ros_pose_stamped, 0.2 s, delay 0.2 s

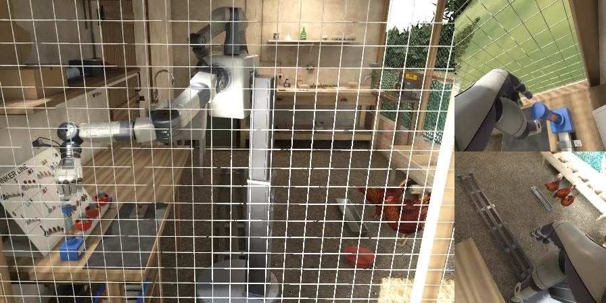R 300 -251 1350, 38 -8 -92, -61 -77 -18, 96, tips 15 -12 123, 21 106 124, 4 106 125, -13 107 122, -28 104 102. L 366 770 1057, 5 3 -100, 55 -84 0, 25, tips 15 -19 124, 15 -75 125, 6 -43 74, -10 -40 66, -22 -39 59. Base. Camera -456 1618 1571, 29 -91 -31, -95 -31 1
right_pose: {position: {x: 0.3001, y: -0.2513, z: 1.3498}, orientation: {x: -0.921, y: 0.335, z: -0.196, w: 0.027}}
right_gripper: {position: 0.0960}
right_thumb: {thumb_x: 0.0150, thumb_y: -0.0121, thumb_z: 0.1231}
right_index: {index_x: 0.0211, index_y: 0.1056, index_z: 0.1242}
right_middle: {middle_x: 0.0040, middle_y: 0.1063, middle_z: 0.1253}
right_ring: {ring_x: -0.0125, ring_y: 0.1067, ring_z: 0.1216}
right_little: {little_x: -0.0281, little_y: 0.1044, little_z: 0.1022}
left_pose: {position: {x: 0.3663, y: 0.7699, z: 1.0567}, orientation: {x: -0.957, y: -0.287, z: -0.028, w: 0.009}}
left_gripper: {position: 0.0246}
left_thumb: {thumb_x: 0.0149, thumb_y: -0.0195, thumb_z: 0.1244}
left_index: {index_x: 0.0146, index_y: -0.0747, index_z: 0.1254}
left_middle: {middle_x: 0.0061, middle_y: -0.0435, middle_z: 0.0742}
left_ring: {ring_x: -0.0101, ring_y: -0.0402, ring_z: 0.0659}
left_little: {little_x: -0.0215, little_y: -0.0386, little_z: 0.0591}
base: {forward: 0.0000, left: 0.0000, turn_left: 0.000}

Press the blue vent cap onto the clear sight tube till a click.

right_pose: {position: {x: 0.3002, y: -0.2512, z: 1.3497}, orientation: {x: -0.921, y: 0.335, z: -0.196, w: 0.027}}
left_pose: {position: {x: 0.3683, y: 0.7694, z: 1.0572}, orientation: {x: -0.955, y: -0.296, z: 0.000, w: 0.001}}
left_gripper: {position: 0.0244}
left_thumb: {thumb_x: 0.0151, thumb_y: -0.0198, thumb_z: 0.1244}
left_index: {index_x: 0.0145, index_y: -0.0736, index_z: 0.1254}
left_middle: {middle_x: 0.0065, middle_y: -0.0434, middle_z: 0.0744}
left_ring: {ring_x: -0.0101, ring_y: -0.0403, ring_z: 0.0657}
left_little: {little_x: -0.0213, little_y: -0.0386, little_z: 0.0591}
